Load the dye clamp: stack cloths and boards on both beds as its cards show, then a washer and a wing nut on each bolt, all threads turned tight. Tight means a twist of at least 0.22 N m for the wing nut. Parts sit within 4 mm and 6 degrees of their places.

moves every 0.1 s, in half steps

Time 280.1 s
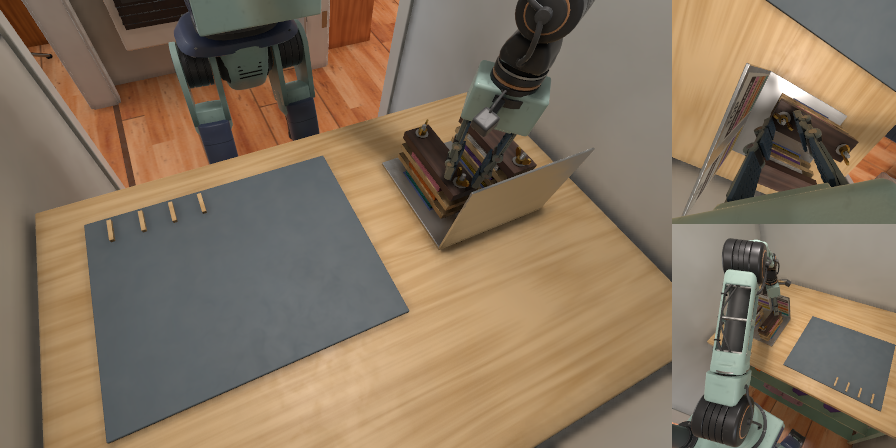C558 R562618353500600499406500535035e503505401

hold
R500492500500500500492
R500480500
R495478509500496500500
R488486523500490500500
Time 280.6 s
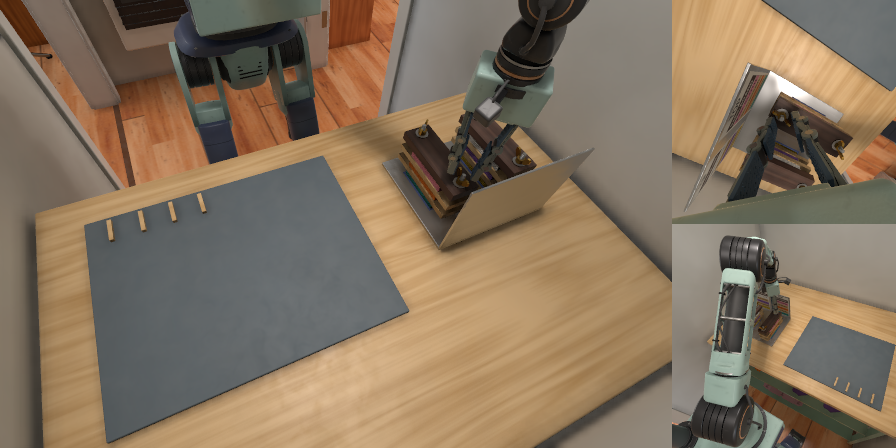C558 R561615354500600499406500534028e502503402

R481494542500482500500
R474498557500474500500
R469498566500470500500
R468498569500470500500
R469500568500470500500e474466521
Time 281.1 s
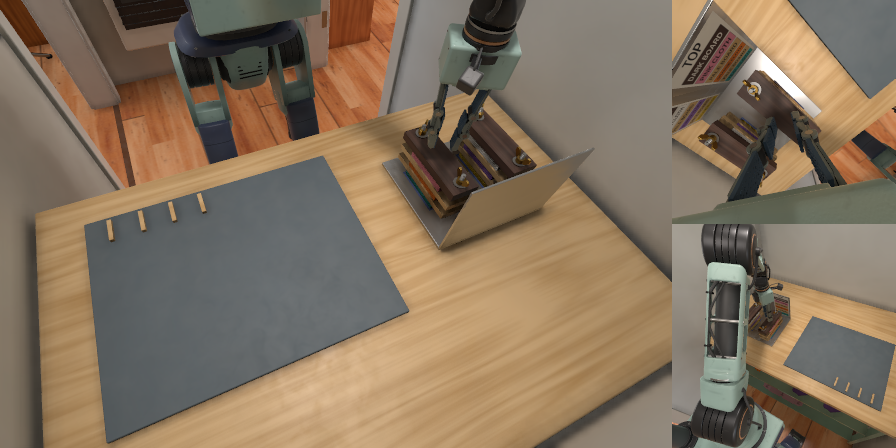C558 R554614369500600499401500512028e496492409

R471500566501470503500e475472519
R473500556501476503500
R479500544502482501500
R489500526502466501500
R497502509502434501500
